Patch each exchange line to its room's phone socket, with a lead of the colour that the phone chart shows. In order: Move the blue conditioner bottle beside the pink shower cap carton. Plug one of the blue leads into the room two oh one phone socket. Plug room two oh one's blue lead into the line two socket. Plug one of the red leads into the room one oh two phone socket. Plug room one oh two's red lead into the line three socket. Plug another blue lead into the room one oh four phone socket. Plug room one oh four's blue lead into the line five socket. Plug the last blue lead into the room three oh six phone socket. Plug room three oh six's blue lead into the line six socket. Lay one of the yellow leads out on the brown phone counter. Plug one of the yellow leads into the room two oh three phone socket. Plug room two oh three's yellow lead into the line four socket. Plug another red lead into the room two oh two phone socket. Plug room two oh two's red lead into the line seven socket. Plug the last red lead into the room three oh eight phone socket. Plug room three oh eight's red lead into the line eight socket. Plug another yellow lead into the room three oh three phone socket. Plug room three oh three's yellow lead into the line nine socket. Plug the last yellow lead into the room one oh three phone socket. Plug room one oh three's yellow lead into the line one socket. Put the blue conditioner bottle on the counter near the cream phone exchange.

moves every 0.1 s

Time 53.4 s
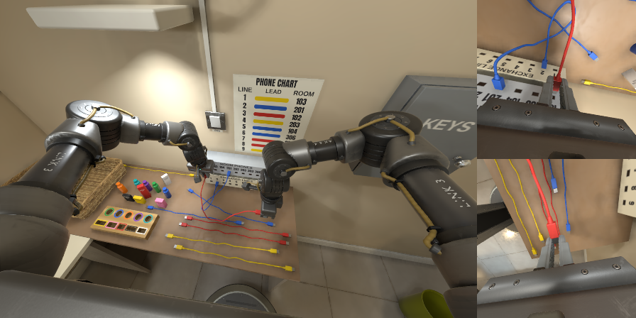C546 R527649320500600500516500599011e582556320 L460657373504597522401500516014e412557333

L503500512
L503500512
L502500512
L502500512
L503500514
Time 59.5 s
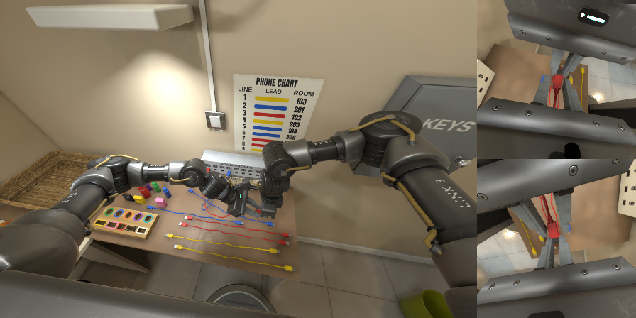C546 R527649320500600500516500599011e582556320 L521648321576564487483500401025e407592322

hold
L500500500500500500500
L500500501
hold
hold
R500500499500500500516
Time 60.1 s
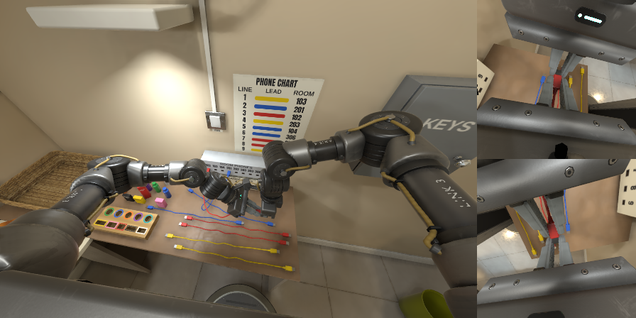C546 R527649320500600500517500599011e582556320 L521648321576564487483500401014e407592322

hold
hold
hold
R502497499 L496500501
R508493498e506489500 L489500503500499500500
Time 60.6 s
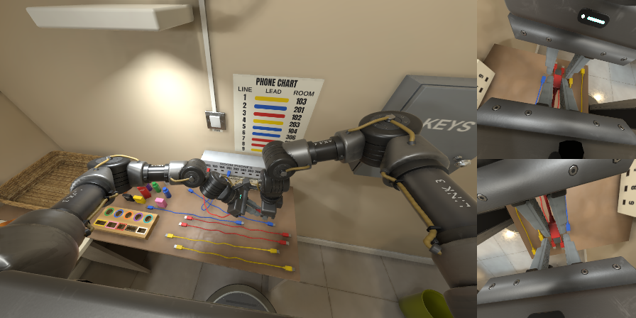C546 R527649320500600500517500599027e582556320 L521648321576564487484500401014e407592322

R515489498e511477498 L481500508500495500500
R522485496e518473496 L476499516500489500500
R526483495e525479493 L475500523500484500500
R528484494e528486492 L477500526500481500500e475501488
R527487495 L479500526500480500500e478501488
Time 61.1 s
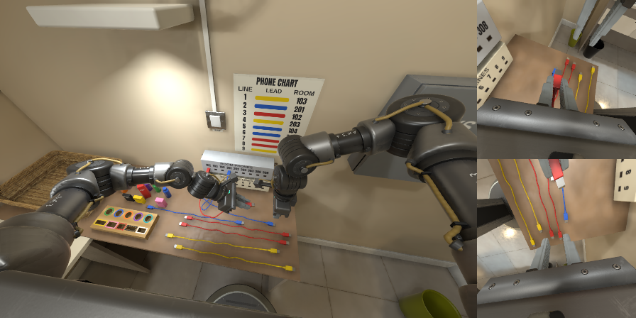C546 R538642318500600500517500599027e592545317 L510648330577564503504500400014e396592318

R522489497 L479498528500480500500
R515495497 L478501527500481500500
L477500527500480500500
R501499500 L476500527501480500500
L476500527501480500500
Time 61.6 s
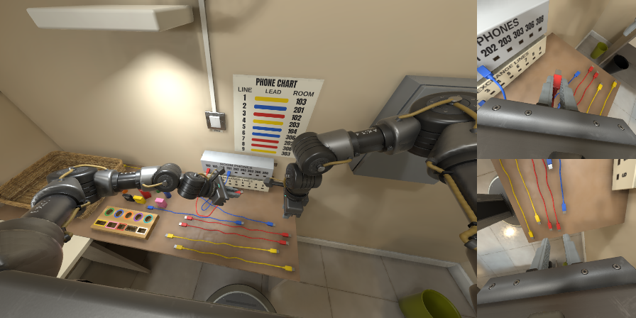C546 R544640317500600500517500599027e599544315 L499648343571564528537500407014e388593312

L477500526500481500500
L477499527500480500500
L477500527500480500500
L476501526500480500500e495500496
L476500526500480500500e496500498
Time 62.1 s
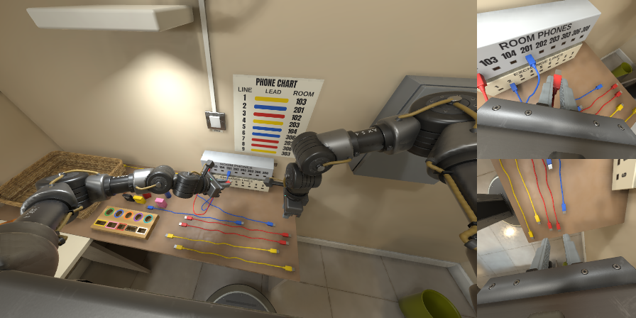C546 R544639317500600500517500599027e598544315 L487649356558564550566500425014e384594308

L476501525500480500500e498501498
L480507523500480500500e503508498
L485516519501480500500e508515497
L492529513501480500500e515525495
L496538508500481500500e521531493
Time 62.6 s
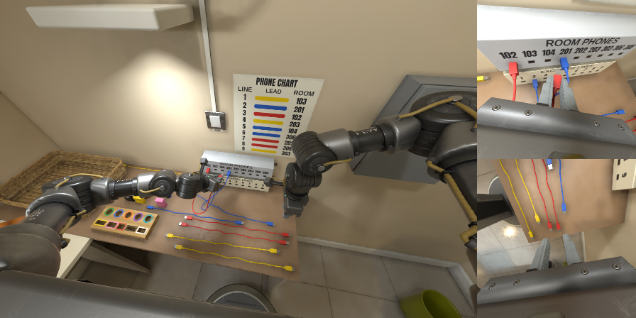C546 R544639317500600500517500599027e598543315 L478654367538564567587500451014e386599307

L499544505500481500500e526533493
L500545503500483500500e528531495
L501543503500485500500e529527496
L502541503500488500500e528523497
L502534503500491500500
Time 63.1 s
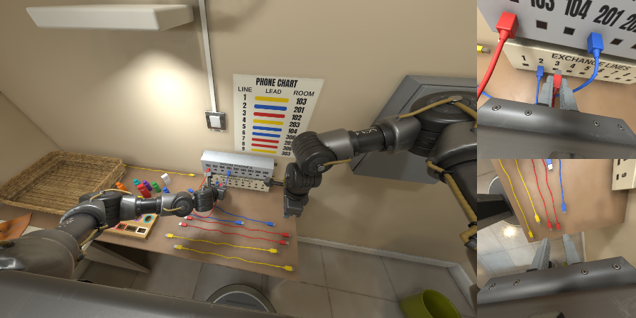C546 R544639317500600500517500599027e598543315 L478676369518564574597499477014e399613304

L501526502501494500500
L501517501500496501500
L501508500
hold
L500501500
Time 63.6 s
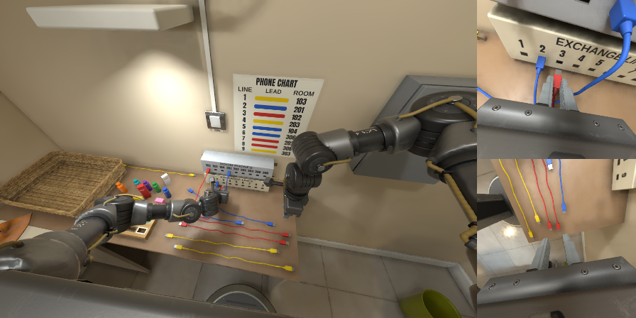C546 R544639317500600500517500599027e598543315 L478683370513564576599500484014e405617304

L500500500
L500500501
L501500505
L501501510501500499500
L502500512
L502500513
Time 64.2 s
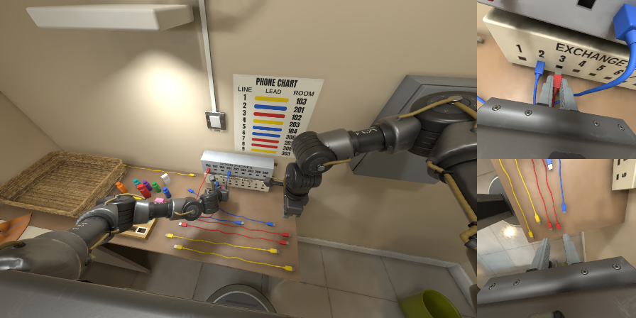C546 R544639317500600500517500599027e598543315 L479683373513564576599499483014e406617304

L502500513
L502500513
L502500513
L502500515e508497506
L502500516e508497507
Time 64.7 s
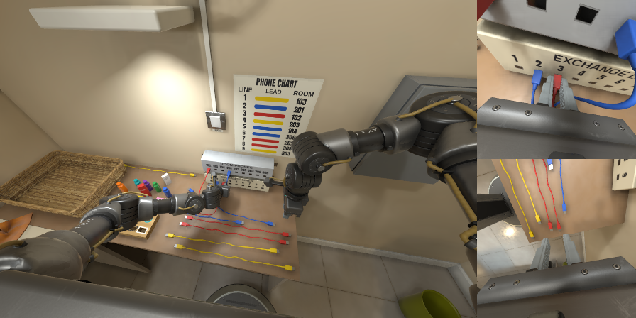C546 R544639317500600500517500599027e599544316 L480684379513564576599500483014e409617306

L502500516
hold
hold
L501500511
L500501507
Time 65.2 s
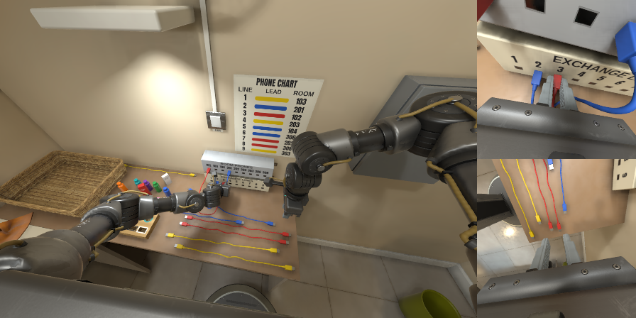C546 R544639317500600500517500599027e599544316 L480683379513565575599500483014e409617307

L499501502
L499501499
hold
L500500499
L499500499
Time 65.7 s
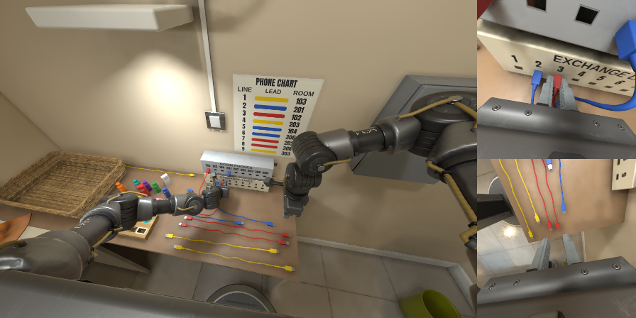C546 R544639317500600500517500599027e598543315 L479683378513564576599499484014e408617305

R499500500
hold
L499500499500499500510
hold
R501500499 L500500499500500500500
hold
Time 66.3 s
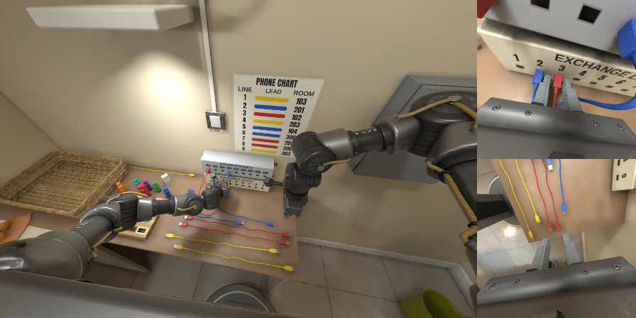C546 R544639317500600500517500599027e598543315 L479683377513564576599499484024e408617305

R501500500 L500497497
L499492491
R499500500500500500496 L498484485499504501500
R497501500 L498476481498510502500e474485500
R495502501 L500472483498516502500e470480502
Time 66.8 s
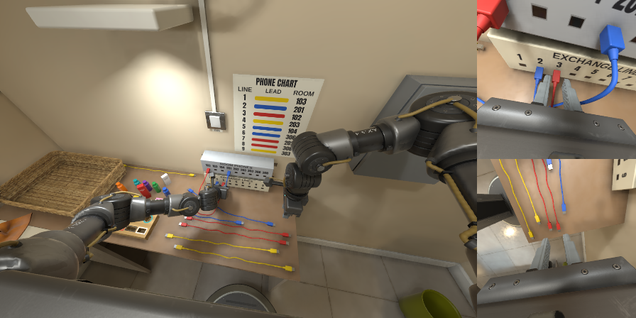C546 R543639317500600500517500599027e598544315 L478678372517565574598500478024e402614305

R493503502 L501473486497519502500e472478503
R491504503 L502476490496520502500e475478504
R488506503 L502476491496521502500e479476506
R485508504 L502476490496521503500e482474508
R482509505 L502476489496521503500e485473509
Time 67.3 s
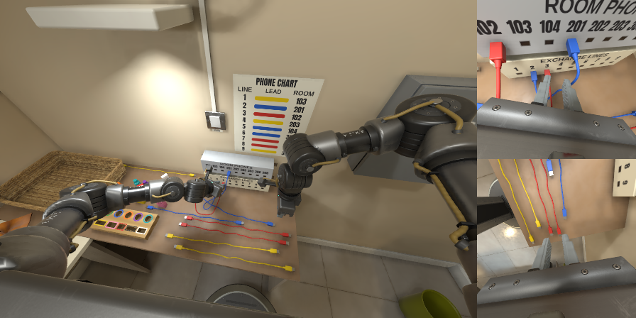C546 R538642318500600500517500599023e593546317 L479665366537570562585502447024e390603307

R480509505 L501476490496520503500e487473510
R479510505 L501477489496521502500e489473509
R479510506 L499477489496521503500
R479510507 L496479489496520504500
R479510506 L490483489495519507500
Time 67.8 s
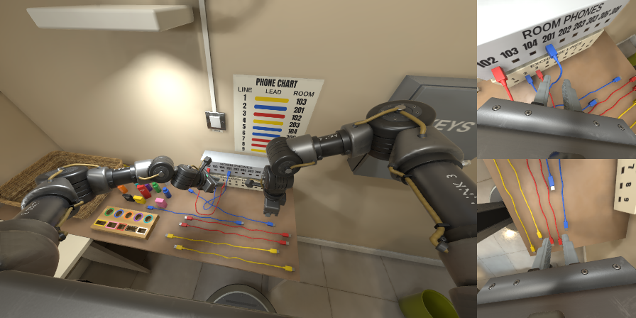C546 R528647321500600500517500599023e582551320 L479654361551575541561502421024e384590311

R480510506 L481488488495518509500
R480510506 L472494488496516512500
R479511505 L465501488496514515500
R479511505 L460504489496513517500
R481513505 L459506490496512517500
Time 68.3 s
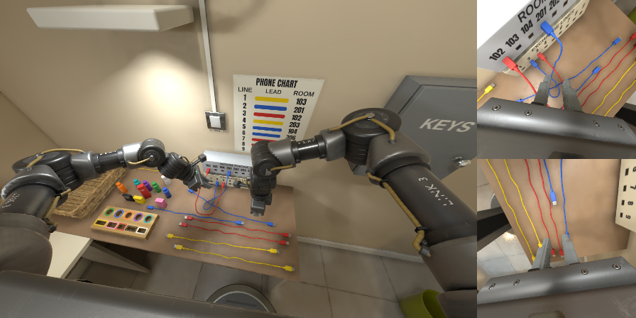C546 R518653324500600500517500599023e572556321 L465652355543588523537506407024e381579313

R483515505 L458506489497512517500
R484516505 L458506490497511517500e498482504
R486518504 L457505490497512518500
R487520503e481512499 L457505490497512518500
R490521503e485513498 L457505490497512518500
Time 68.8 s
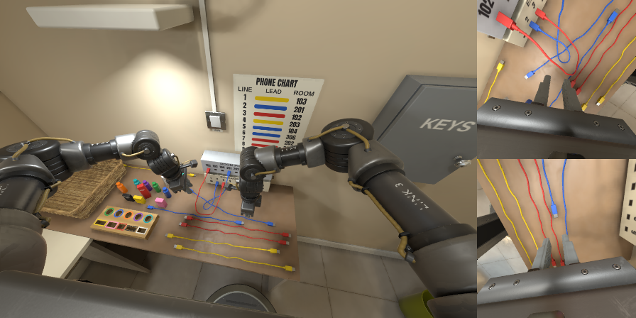C546 R511660326500600500517500599023e563562321 L446654350522597512517509402024e379570314

R492522502e487515498 L458505490497511518500e502485505
R495523501500500500500 L458504490497511517500e504479507
R497524501 L458504490497512517500e504477507
R499521501 L459509491497511517500e507480508
R499519500 L460521491497511517500e510495508
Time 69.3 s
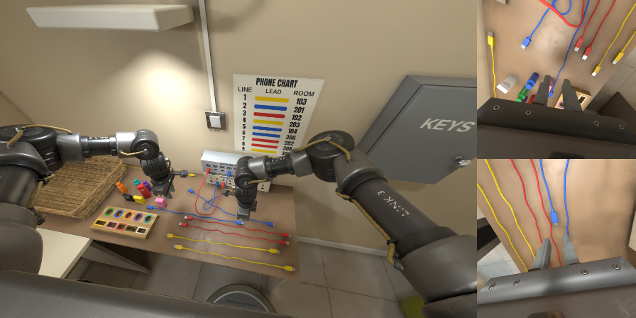C546 R507672327500600500517500599023e558570319 L423657345491599505493505400024e380561317

R500516500 L467533494497509514500
R500513500 L479545496498506508500
R500510500 L490547498499503504500
R500506500 L497537499
L500521500
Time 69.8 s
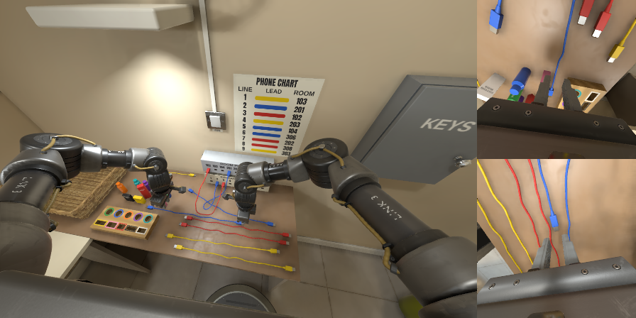C546 R507678327500600500517500599023e557574318 L413675343478598503483500401024e386571319

R501501499
L501501499
hold
hold
R500505501500500500495
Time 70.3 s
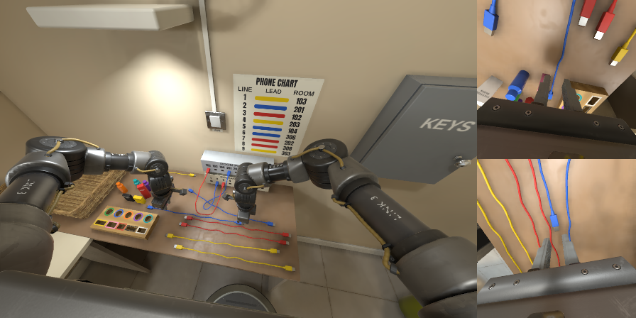C546 R507679327500600500517500599023e557575318 L413678343478598504483500401024e386572319

R500512501
R500521500
R500526501e497526492
R500525500e496526492
R501519500e497518494
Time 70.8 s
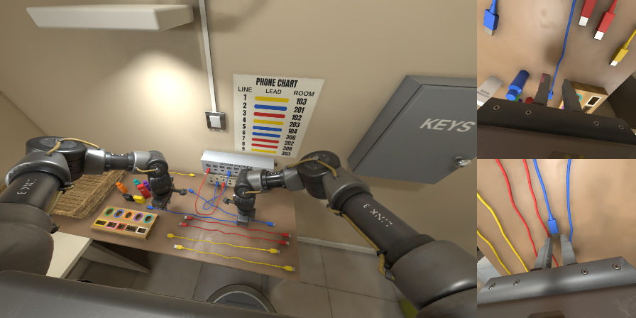C546 R507687327500600500517500599018e555584315 L413678343478598504483500401024e386572319

R500512500
R500508500
R500504499
R500503500500499500483
hold
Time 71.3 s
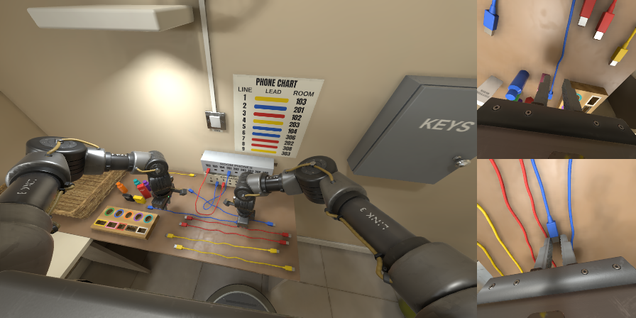C546 R507692328500600500516500599017e555586315 L413678343478598504483500401024e386573319

hold
R501503501
R501503501501501500500
hold
hold
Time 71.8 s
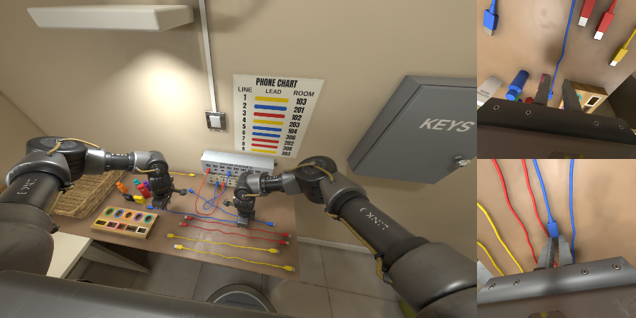C546 R507692327500600499516501599011e555586315 L413678343478598504483500401024e386573319

R503498501
R507492500
R516484499
R525480496
R535484494
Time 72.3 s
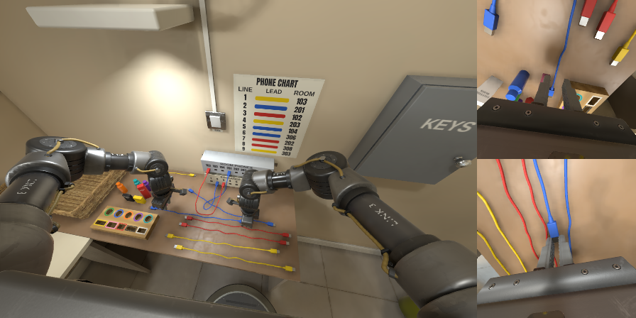C546 R511688327500600500517500599011e562582316 L413678343478598504483500401024e386572318

R541492492
R543497493
R540498494e536492499
R531498495
R519498496
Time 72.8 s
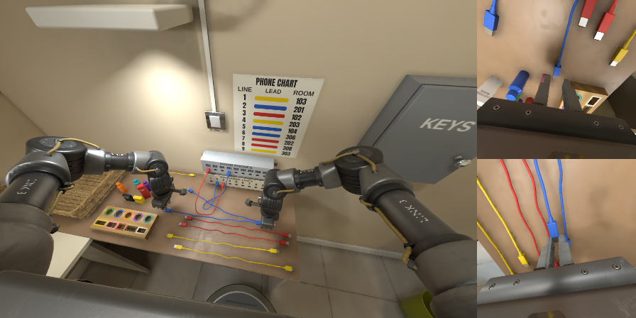C546 R532684323500600500517500599011e580578316 L413678343478598504483500401024e385572319

R509499497
R503500499
hold
hold
hold
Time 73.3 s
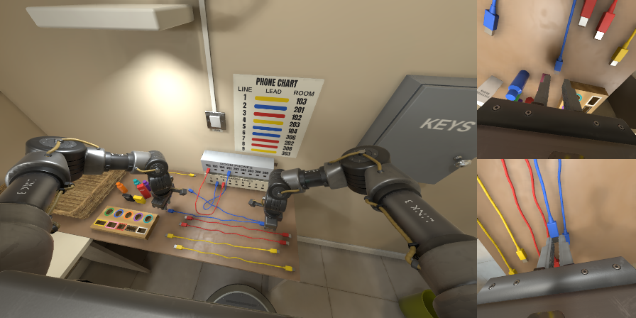C546 R534684323500600500517500599011e583578316 L413678343478598504483500401024e386572319

L501506499
L503512499
L505521499500499501500
L506526500
L504525499
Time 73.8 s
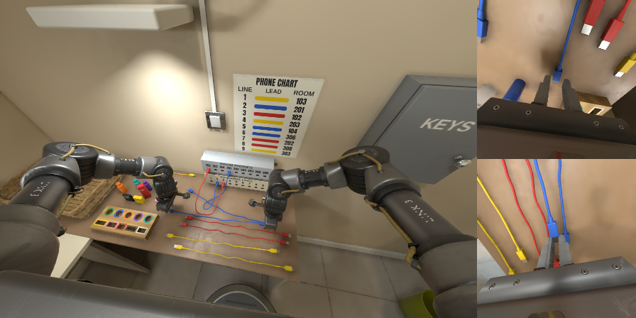C546 R534684323500600500517500599011e583578316 L414686343477597503484500401024e389578319

L502520499
L500513499
L500508500
L500504500
hold
